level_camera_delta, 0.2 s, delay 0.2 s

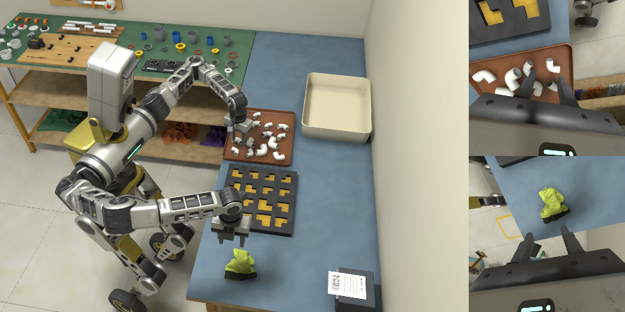R -27 1108 675, 0 100 0, 98 0 -19, 55. L -3 1208 1221, 0 100 -1, -83 1 55, 42. Base. Camera 1292, -1 73 68, 100 2 0

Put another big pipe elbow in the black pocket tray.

R500500500 L506500609501519500500 B500500500
